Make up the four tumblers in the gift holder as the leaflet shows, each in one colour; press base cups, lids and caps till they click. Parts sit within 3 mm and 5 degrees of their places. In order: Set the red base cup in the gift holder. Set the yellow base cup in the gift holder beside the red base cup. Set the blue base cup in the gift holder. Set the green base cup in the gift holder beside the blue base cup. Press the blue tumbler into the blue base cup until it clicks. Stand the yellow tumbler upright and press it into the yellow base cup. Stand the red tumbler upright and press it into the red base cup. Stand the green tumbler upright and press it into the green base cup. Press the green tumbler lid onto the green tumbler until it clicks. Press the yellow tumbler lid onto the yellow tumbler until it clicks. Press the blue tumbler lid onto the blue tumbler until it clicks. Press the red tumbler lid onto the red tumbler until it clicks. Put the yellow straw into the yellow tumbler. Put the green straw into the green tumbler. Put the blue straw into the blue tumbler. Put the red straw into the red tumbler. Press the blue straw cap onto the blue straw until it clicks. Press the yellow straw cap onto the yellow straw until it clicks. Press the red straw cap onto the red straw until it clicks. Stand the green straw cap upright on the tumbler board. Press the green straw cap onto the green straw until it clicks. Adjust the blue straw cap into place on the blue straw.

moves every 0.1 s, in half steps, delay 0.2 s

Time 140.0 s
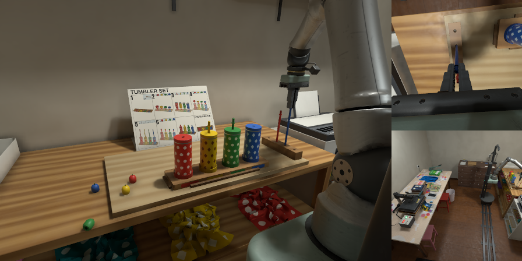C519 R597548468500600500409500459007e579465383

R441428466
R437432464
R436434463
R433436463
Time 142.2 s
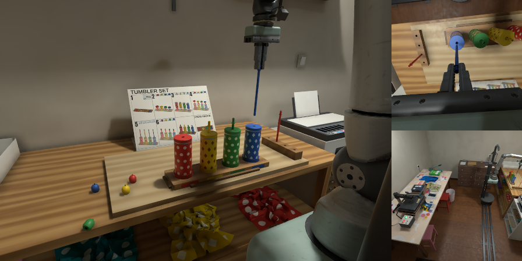C519 R554512443500600500409500459007e576457355

R500532500
R500516500
hold
R500500500
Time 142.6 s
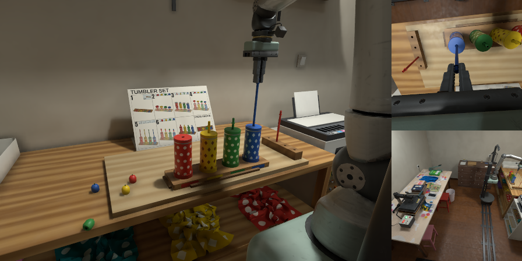C519 R554523442500600500409500459007e576457355

hold
R500502500
R500516500
R500536500
R500560500
R500578500
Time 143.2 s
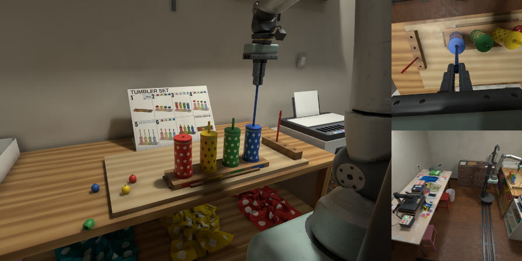C519 R554525442500600500409500459007e575457355

R500584500
R500584500
R500576500
R500564500
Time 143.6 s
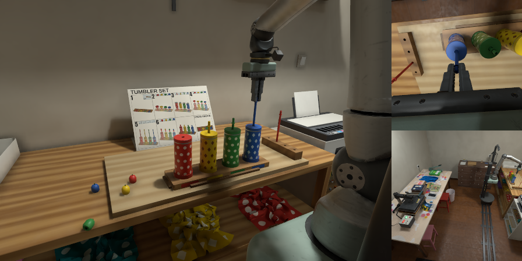C519 R554541442500600500409500459007e574457358

R498542499
R498522499
R500508500
R500502500
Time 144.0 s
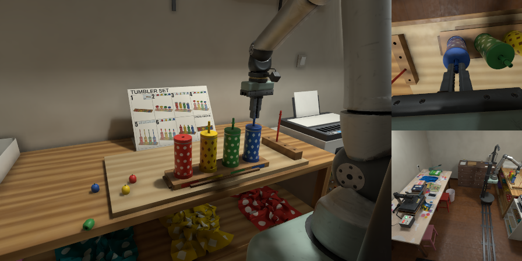C519 R554555442500600500409500459007e573458362

hold
hold
R500502500500500500519
hold
hold
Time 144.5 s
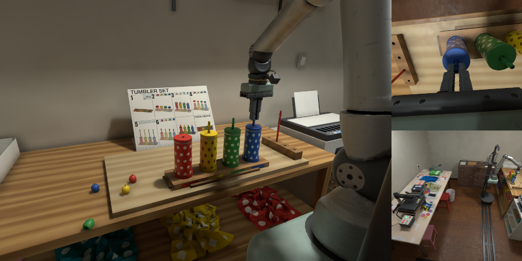C519 R553555442500600500409500459007e572458362

hold
R500494500
R500484500
R504468505
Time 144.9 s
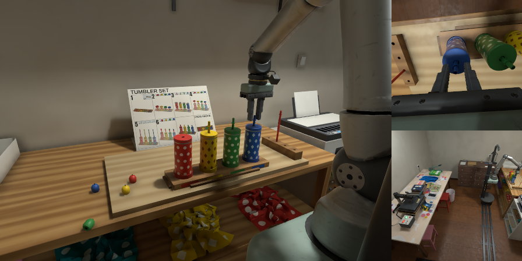C519 R554556442500600500409500459026e572458363

R513452514
R533452530
R553464549
R567480566
